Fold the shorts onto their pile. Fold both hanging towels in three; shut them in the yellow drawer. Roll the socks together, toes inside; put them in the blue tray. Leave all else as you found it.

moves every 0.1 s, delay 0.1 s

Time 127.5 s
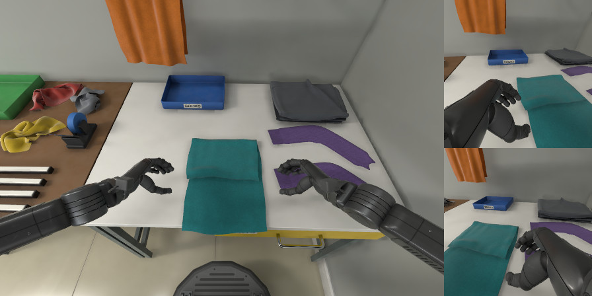C552 R547636325438577514508488599052t515513624i521580625m504580625r488581622l472582609e628594237 L462636326562577513506512401052t515487624i521420625m504420625r488420621l472417609e372584251 E500552

R497500489513488494500 L503499489513512506500e497496492
R497500489512488494500 L503500488513512506500
R497499488512488494500 L502499488512512506500
R498500488512488494500 L502500488512512506500
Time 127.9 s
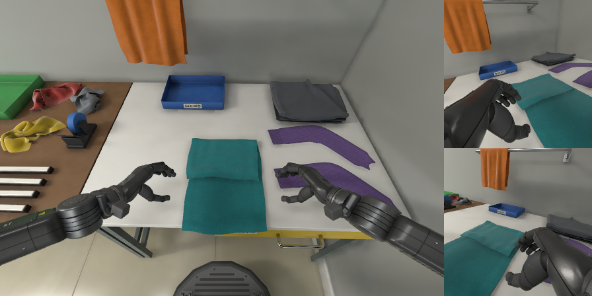C552 R546636320443580519489470595052t515513624i521580625m504580625r488581622l472582609e630590234 L463636321558580517486530406052t515487624i521420625m504420625r488420621l472417609e371582248 E500552

R497499488512488494500 L503500488513512506500
R497500488513490494500 L503500488513510506500
R497500487513493494500 L503500487513507505500
R495501484514497496500 L505501484514502504500
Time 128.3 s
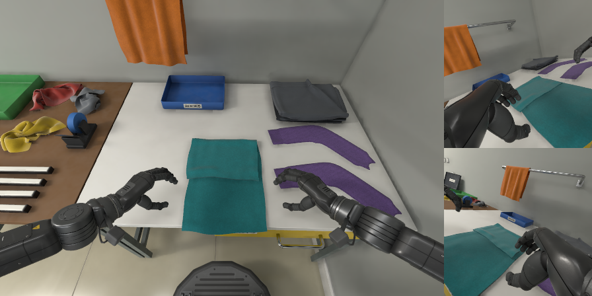C552 R545636314447581525471454584052t515513624i521580625m504580625r488581622l472582609e631587230 L464636315553581524468545417052t515487624i521420625m504420625r488420621l472417609e370583242 E500552

R493502480515503497500 L506503480515496503500e515527456
R493504479514507498500 L507503479515493501500e522530448
R494504481512508499500 L506503481512493501500e529529445
R494505485510506499500 L505504484510494501500e535526444
